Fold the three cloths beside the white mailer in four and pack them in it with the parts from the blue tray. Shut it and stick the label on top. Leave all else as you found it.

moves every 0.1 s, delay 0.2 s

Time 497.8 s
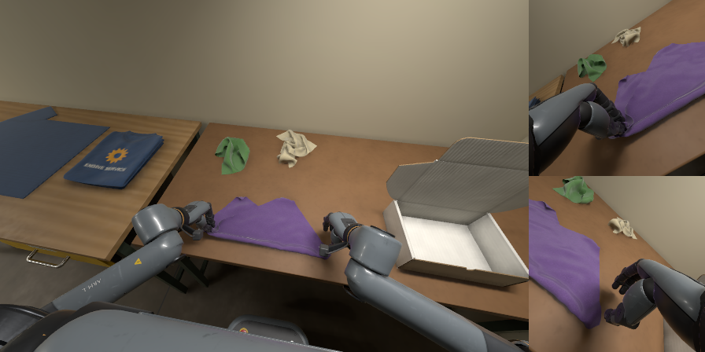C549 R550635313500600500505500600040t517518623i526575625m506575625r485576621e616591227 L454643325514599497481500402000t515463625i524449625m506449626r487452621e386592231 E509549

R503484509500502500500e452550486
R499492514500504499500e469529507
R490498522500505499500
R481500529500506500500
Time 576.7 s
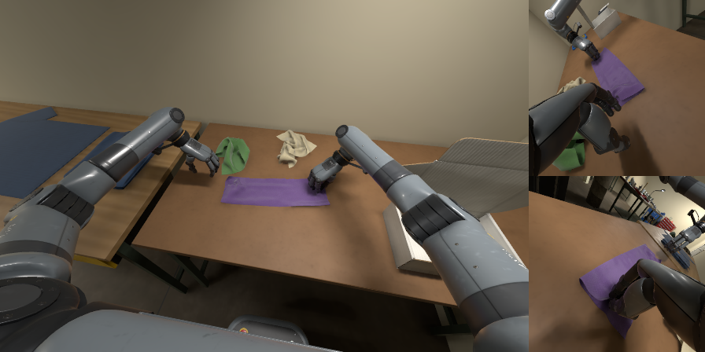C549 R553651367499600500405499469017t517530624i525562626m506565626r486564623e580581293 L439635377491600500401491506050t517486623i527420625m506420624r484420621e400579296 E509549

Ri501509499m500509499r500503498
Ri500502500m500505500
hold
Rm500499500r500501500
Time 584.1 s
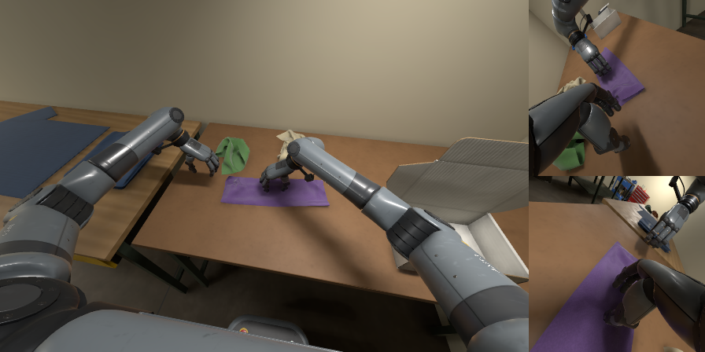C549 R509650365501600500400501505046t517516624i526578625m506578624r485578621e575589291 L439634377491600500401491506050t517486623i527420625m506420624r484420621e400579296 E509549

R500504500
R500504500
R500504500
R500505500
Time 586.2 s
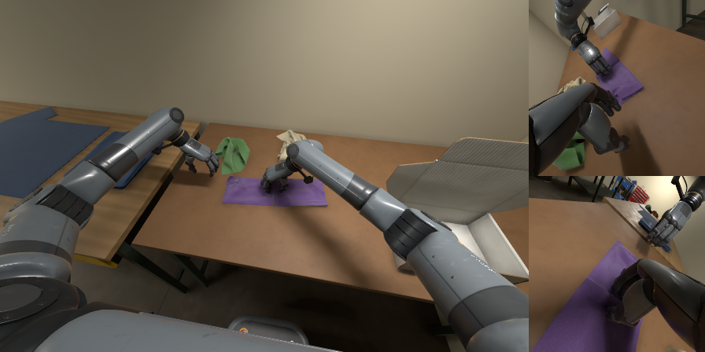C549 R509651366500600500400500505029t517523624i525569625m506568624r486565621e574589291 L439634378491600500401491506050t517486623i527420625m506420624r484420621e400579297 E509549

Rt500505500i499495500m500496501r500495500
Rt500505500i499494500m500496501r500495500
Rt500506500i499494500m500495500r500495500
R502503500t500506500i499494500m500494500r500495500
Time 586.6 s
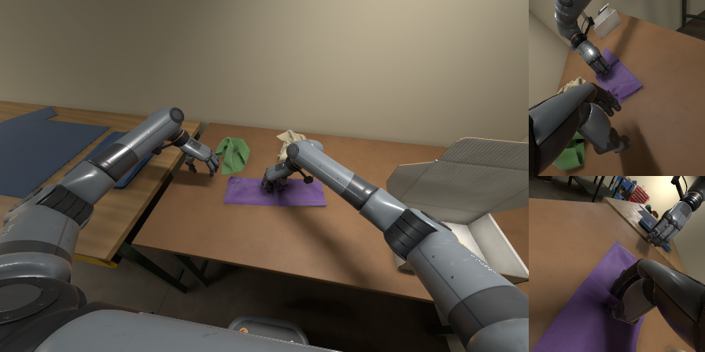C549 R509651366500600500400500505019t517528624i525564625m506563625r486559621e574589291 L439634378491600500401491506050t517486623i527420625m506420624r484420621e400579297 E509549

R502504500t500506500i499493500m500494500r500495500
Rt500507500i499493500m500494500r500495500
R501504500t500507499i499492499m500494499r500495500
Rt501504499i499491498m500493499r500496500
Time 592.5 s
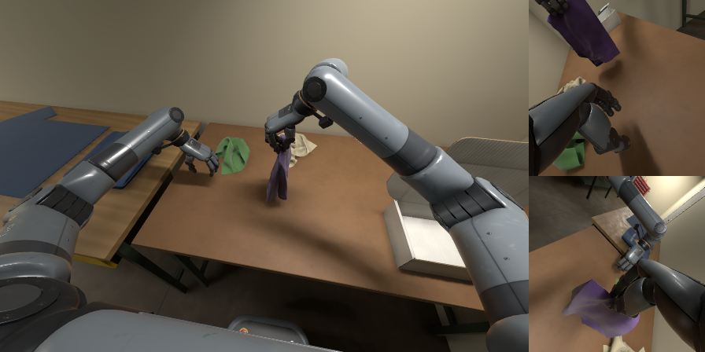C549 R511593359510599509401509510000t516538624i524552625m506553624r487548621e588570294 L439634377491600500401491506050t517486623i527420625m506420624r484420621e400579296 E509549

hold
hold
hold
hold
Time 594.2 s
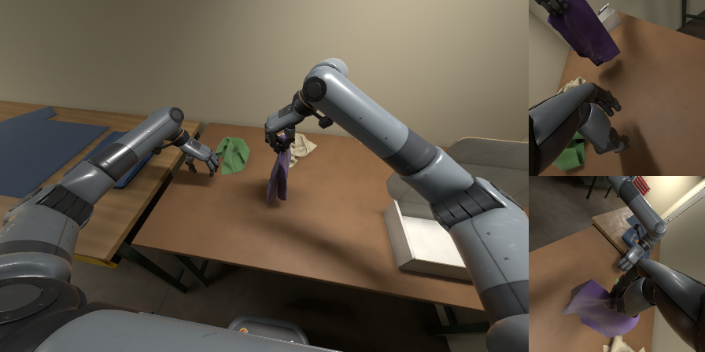C549 R511593359510599509401509510000t516538624i524552625m506553624r487548621e588570294 L439634377491600500401491506050t517486623i527420625m506420624r484420621e400579296 E509549

R520492484
R525490480501501499500
R528490479501501498500
R528490479502501498500
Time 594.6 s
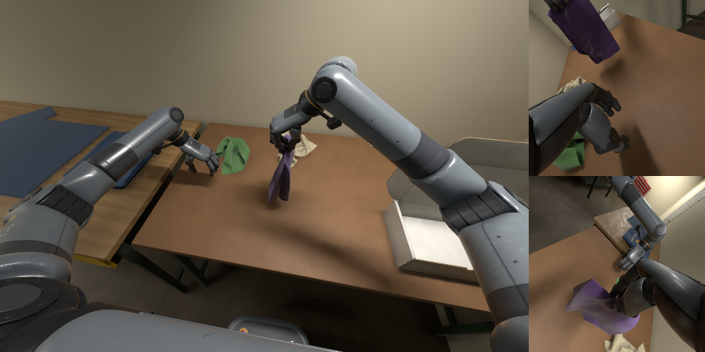C549 R517590354511599510401510510000t516538624i524552625m506553624r487548621e596570289 L439634377491600500401491506050t517486623i527420625m506420624r484420621e400579296 E509549

R528491480
R529491481501501498500
R529492482501501498500
R529493482501501499500
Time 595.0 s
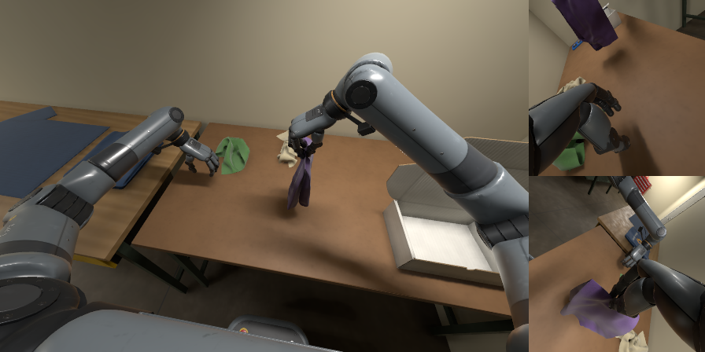C549 R529586346513598513401511512000t516538624i524552625m506553624r487548621e606570281 L439634377491600500401491506050t517486623i527420625m506420624r484420621e400579296 E509549

R530495484501501498500
R530496485
R531497486500500499500
R532498487500500500500
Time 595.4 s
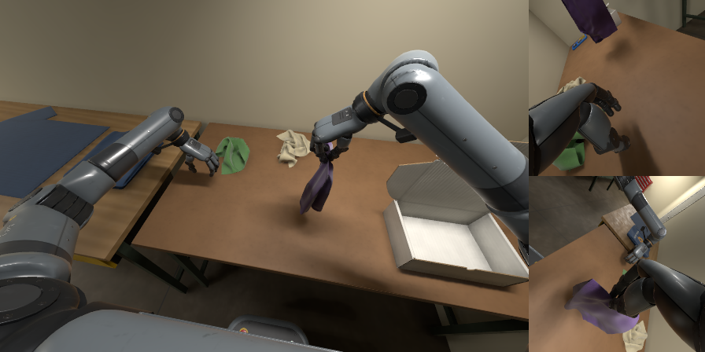C549 R542583339516598515402513514000t516538624i524552625m506553624r487548621e614569271 L439634377491600500401491506050t517486623i527420625m506420624r484420621e400579296 E509549

R532498487
R533498487500501501500
R533499487e513493470
R533499488
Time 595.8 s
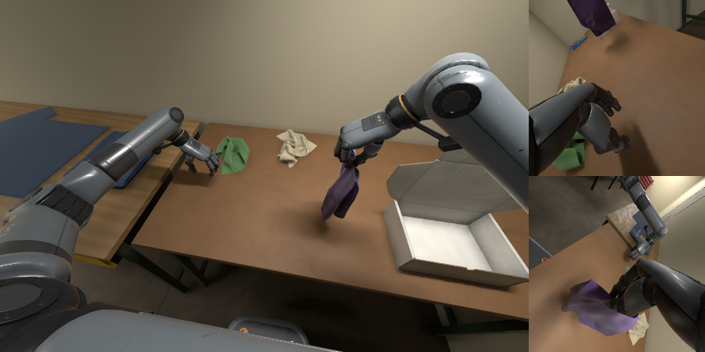C549 R556582333515598516402513514000t516538624i524552625m506553624r487548621e621568258 L439634377491600500401491506050t517486623i527420625m506420624r484420621e400579296 E509549

R534499488500500500500
R534499488500500501500
R534499489
R534499490
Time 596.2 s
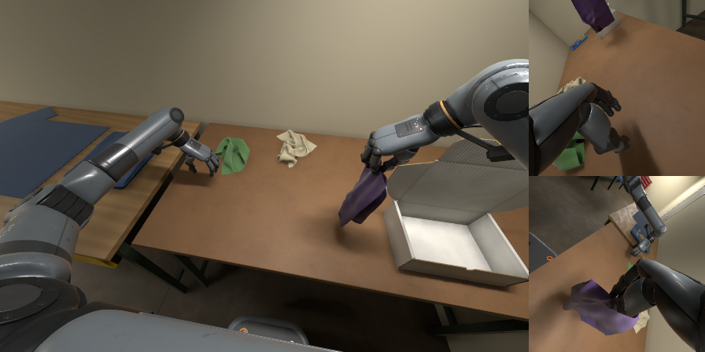C549 R572582327513598516402511515000t516538624i524552625m506553624r487548621e625566245 L439634377491600500401491506050t517486623i527420625m506420624r484420621e400579296 E509549

R534499490500500501500
R534500490
R534500491499501501500
R534500492499501501500
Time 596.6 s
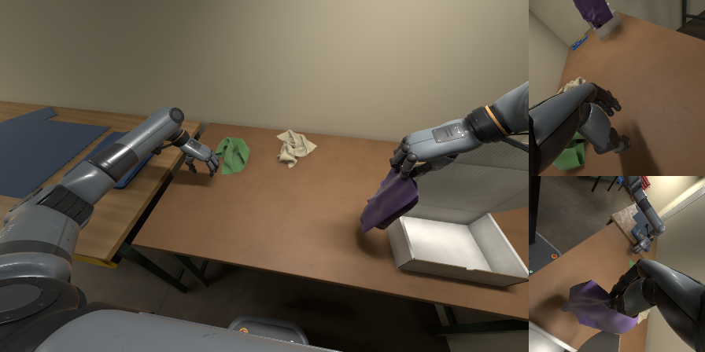C549 R585582323512598517402509515000t516538624i524552625m506553624r487548621e626566236 L439634377491600500401491506050t517486623i527420625m506420624r484420621e400579296 E509549

R534503493500500502500
R534506493500499504500
R534509493500500504500
R534512493501500504500
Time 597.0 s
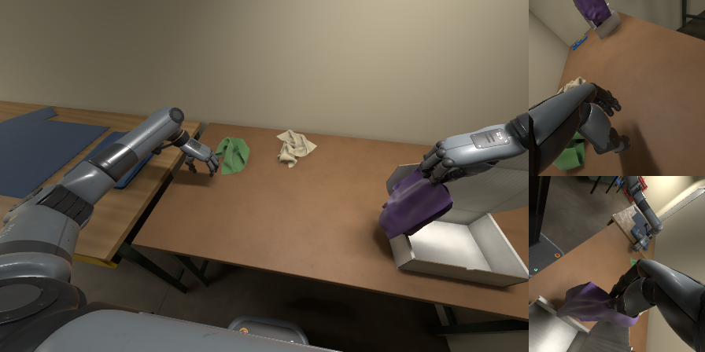C549 R600583320509598517401506515000t516538624i524552625m506553624r487548621e626568231 L439634377491600500401491506050t517486623i527420625m506420624r484420621e400579296 E509549

R533516493501500504500
R532517494500500505500e498506494
R530518495500500505500e499504497
R527519496501500504500
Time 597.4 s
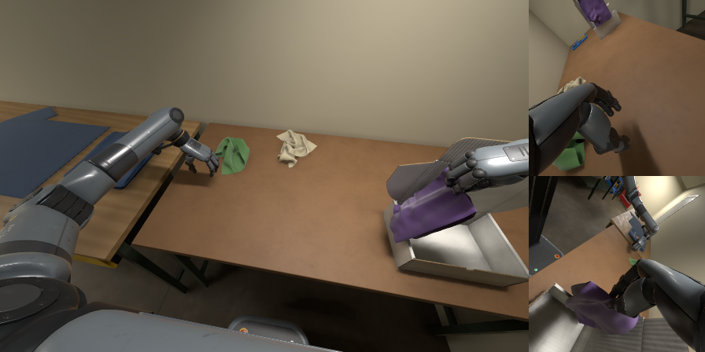C549 R616589317500598518401497515000t516538624i524552625m506553624r487548621e625572228 L439634377491600500401491506050t517486623i527420625m506420624r484420621e400579297 E509549

R525522496501500504500
R525524496501500505500
R524526496500500505500
R521527497500499504500
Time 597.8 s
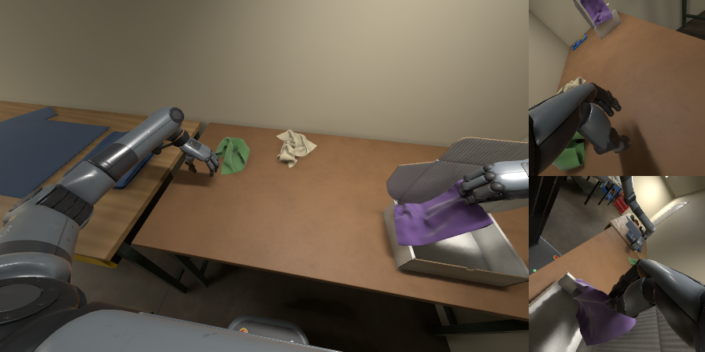C549 R627598315492598519402489515000t516538624i524552625m506553624r487548621e624575228 L439634377491600500401491506050t517486623i527420625m506420624r484420621e400579296 E509549

R517524498501500503500
R511518498501500502500
R505509499500500501500
hold
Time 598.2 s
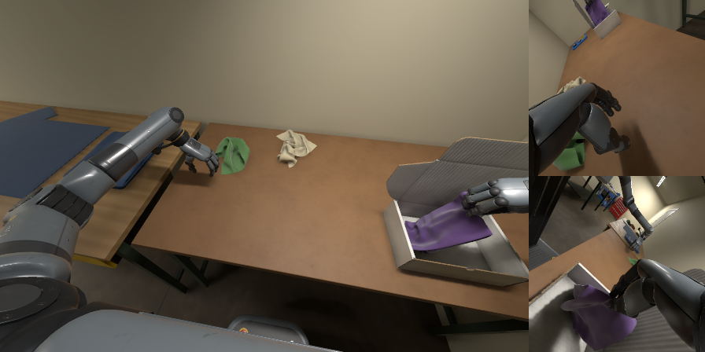C549 R634608314487597520402484514000t516538624i524552625m506553624r487548621e623578230 L439634377491600500401491506050t517486623i527420625m506420624r484420621e400579296 E509549

hold
hold
hold
hold
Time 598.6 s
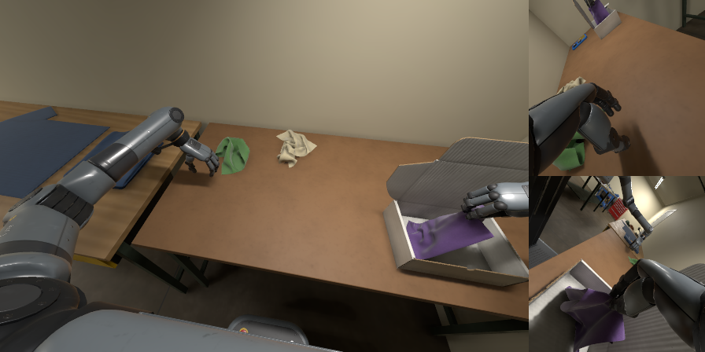C549 R634609314486597520402483514000t516538624i524552625m506553624r487548621e623579230 L439634377491600500401491506050t517486623i527420625m506420624r484420621e400579296 E509549

hold
hold
hold
hold
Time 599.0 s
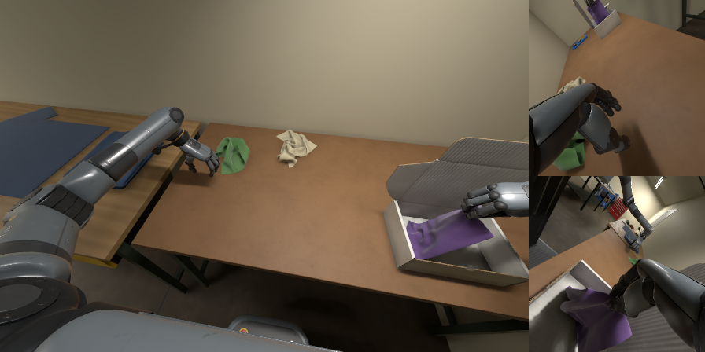C549 R634609314486597520402483514000t516538624i524552625m506553624r487548621e623578230 L439634377491600500401491506050t517486623i527420625m506420624r484420621e400579296 E509549

hold
hold
hold
R500491500500500499500
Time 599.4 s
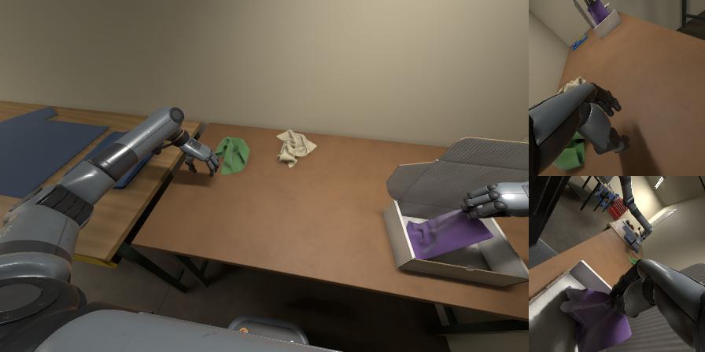C549 R634609314486597520402483514000t516538624i524552625m506553624r487548621e623578230 L439634377491600500401491506050t517486623i527420625m506420624r484420621e400579296 E509549

R499480500500500497500
R495469500499500495500e506482495
R492464500499501494500e509471492
R489463501499501494500e508472493
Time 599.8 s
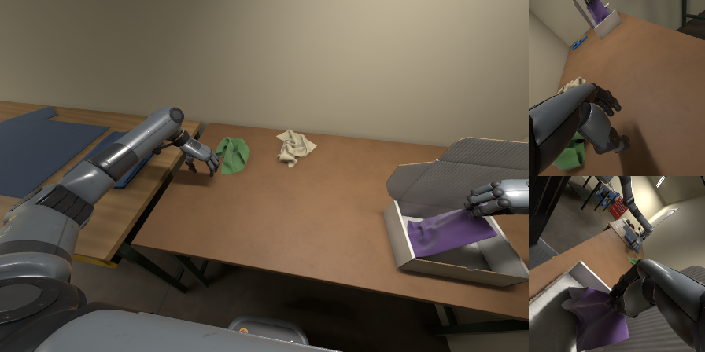C549 R634602314490598519402488514000t516538624i524552625m506553624r487548621e624575229 L439634377491600500401491506050t517486623i527420625m506420624r484420621e400579296 E509549

R487467502499501494500e505480497
R486471502499501494500
R484474503499501494500
R478478503499500495500
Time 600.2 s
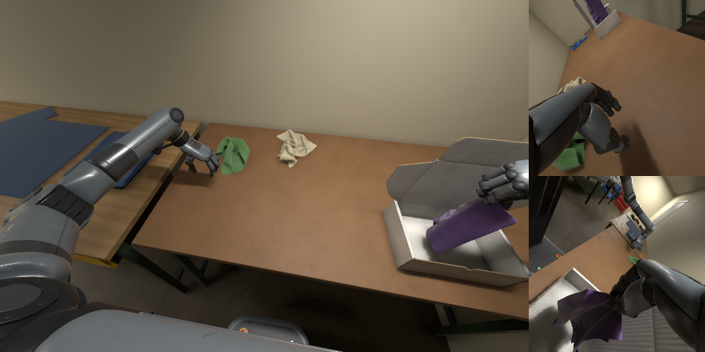C549 R629587315500598518401498516000t516538624i524552625m506553624r487548621e627565227 L439634377491600500401491506050t517486623i527420625m506420624r484420621e400579296 E509549

R473480503499500496500
R467483503499501496500
R464487504500501496500
R462492505500501497500e501493501
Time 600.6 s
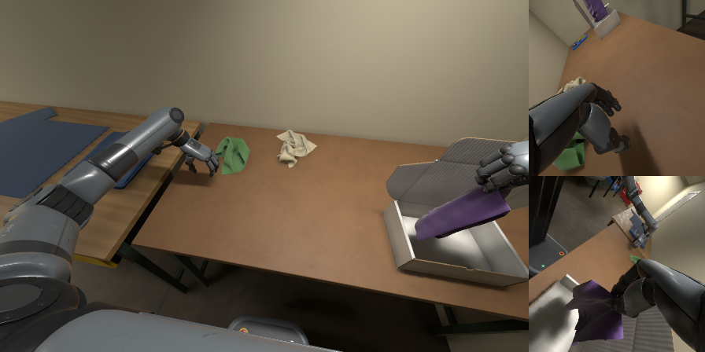C549 R620580316507598516401505516000t516538624i524552625m506553624r487548621e627561227 L439634377491600500401491506050t517486623i527420625m506420624r484420621e400579296 E509549

R462497505e501492501
R460501505500500500500e500497505
R460504505e500499506
R465506504
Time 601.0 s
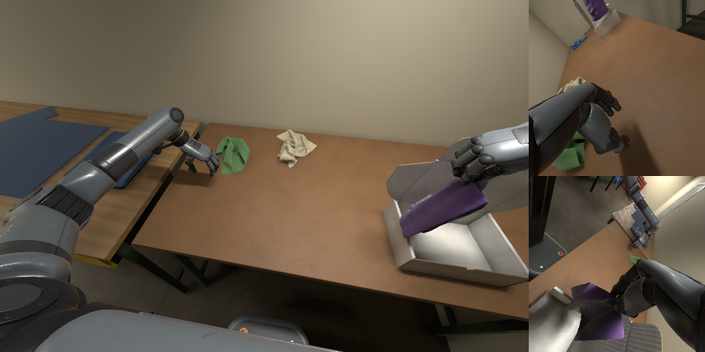C549 R604577318512598515402509518000t516538624i524552625m506553624r487548621e628558229 L439634377491600500401491506050t517486623i527420625m506420624r484420621e400579296 E509549

R473508503
R483515503501499504500
R491525502502498507500
R496535501502498508500
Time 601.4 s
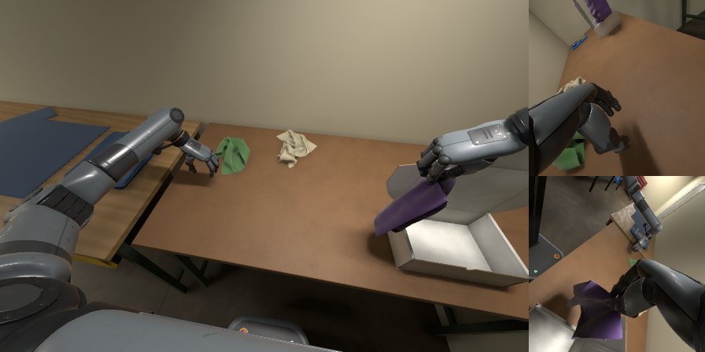C549 R589581320510598516402507517000t516538624i524552625m506553624r487548621e628560230 L439635377491600500401491506050t517486623i527420625m506420624r484420621e400579296 E509549

R499539500501499508500
R504534499501499508500
R511526498501499507500e496515489
R524520496502500507500e496512489
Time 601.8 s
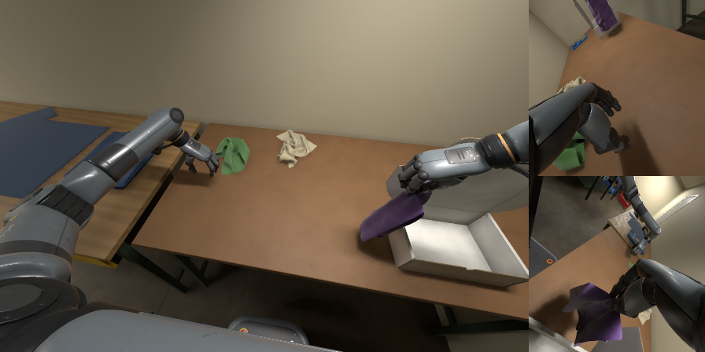C549 R588596320498598518401495515000t516538624i524552625m506553624r487548621e625570227 L439634377491600500401491506050t517486623i527420625m506420624r484420621e400579296 E509549

R535516495501500507500e496511490
R538514494501500507500e496510494
R537512494501499506500e497508498
R535511494501499506500e498506501
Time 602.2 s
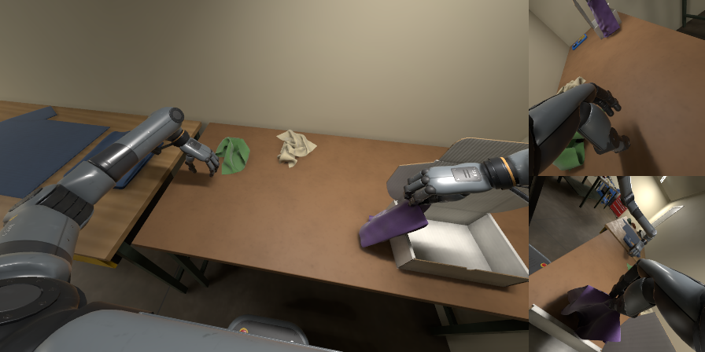C549 R599603319488597519402485514000t516538624i524552625m506553624r487548621e624575223 L439634377491600500401491506050t517486623i527420625m506420624r484420621e400579297 E509549

R535509495501499506500
R535508495501499505500
R534507495500499505500
R528505496500499504500
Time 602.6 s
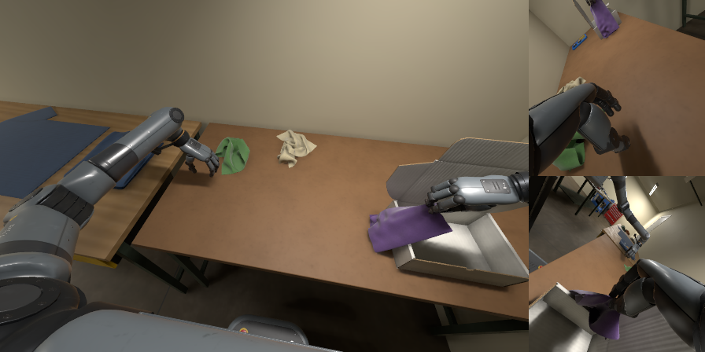C549 R614608316478595521404475513000t516538624i524552625m506553624r487548621e623578224 L439634377491600500401491506050t517486623i527420625m506420624r484420621e400579296 E509549

R520503497500499503500
R510501498
R503500500
hold
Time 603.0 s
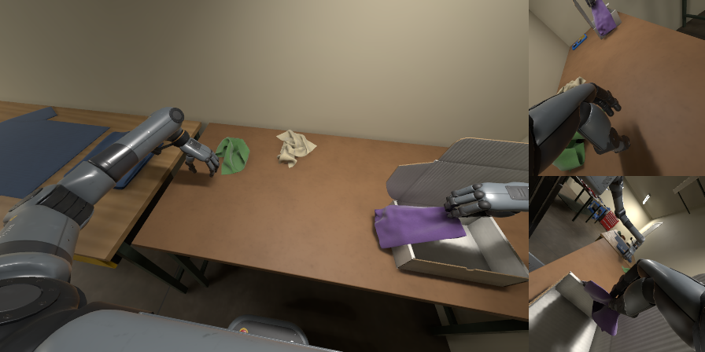C549 R624610315472594521406469511000t516538624i524552625m506553624r487548621e623578228 L439634377491600500401491506050t517486623i527420625m506420624r484420621e400579296 E509549

hold
hold
hold
R504501498503501499500
R509501497505502498500
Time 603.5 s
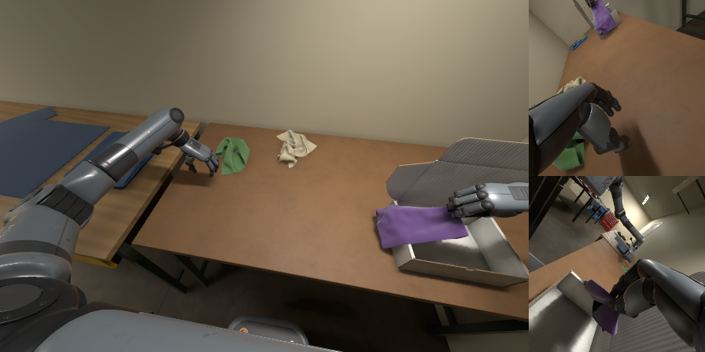C549 R625610315472594521405470511000t516538624i524552625m506553624r487548621e623578228 L439634377491600500401491506050t517486623i527420625m506420624r484420621e400579296 E509549

R514503495507502497500
R517504495509502496500
R519505495510503496500
R520504495510503496500e498502488
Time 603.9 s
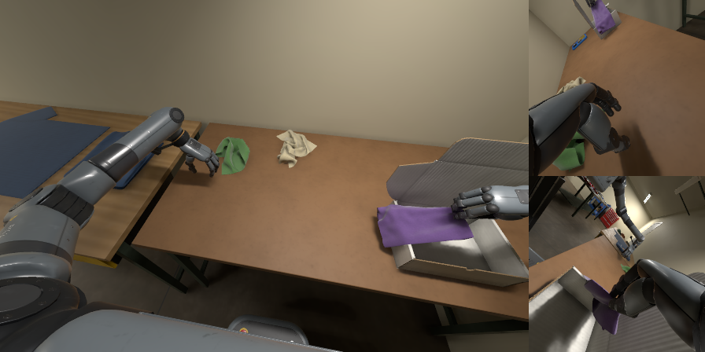C549 R629611314476592530405472511000t516538624i524552625m506553624r487548621e622579224 L439634377491600500401491506050t517486623i527420625m506420624r484420621e400579296 E509549

R519504495510503496500e498502489
R518504495509503496500e497504490
R515504496508503497500e498504493
R511503497506502498500
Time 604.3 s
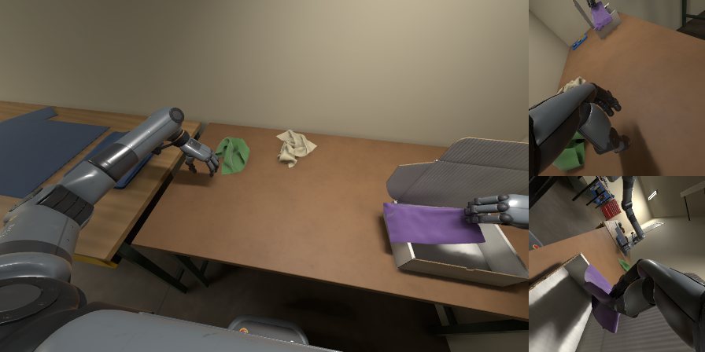C549 R638612313483588544404476511000t516538624i524552625m506553624r487548621e621581220 L439634377491600500401491506050t517486623i527420625m506420624r484420621e400579296 E509549

R506501498
hold
R500500500500500499500
hold
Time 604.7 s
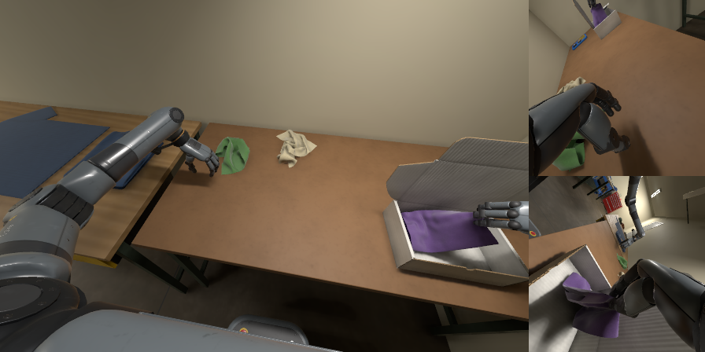C549 R642613312486585551403477512000t516538624i524552625m506553624r487548621e621581218 L439634377491600500401491506050t517486623i527420625m506420624r484420621e400579296 E509549

hold
hold
hold
hold
